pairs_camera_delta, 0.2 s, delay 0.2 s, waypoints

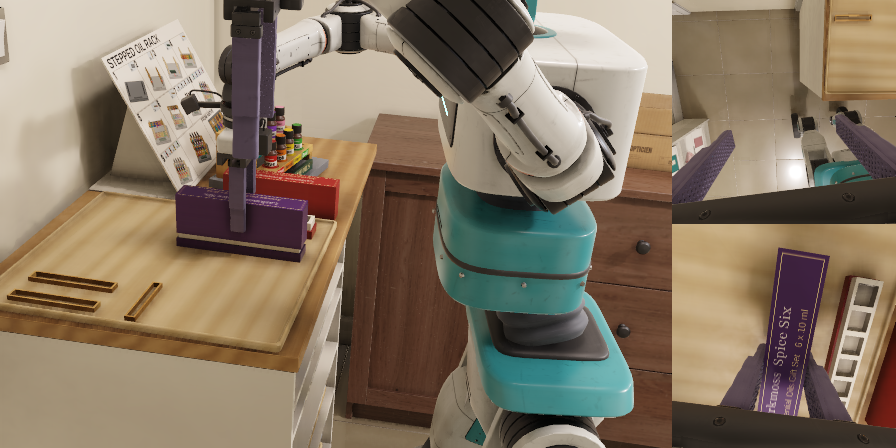R -156 -11 1385, -5 89 45, 18 -43 88, 41. L -85 -104 863, -6 91 41, 4 -41 91, 128. Base. Camera 631, 6 -91 -41

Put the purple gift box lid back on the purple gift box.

R: position x=-1 y=+12 z=+6 rotation rx=-2.4 ry=-0.4 rz=+0.5 grip=-13 | L: position x=+0 y=+0 z=+0
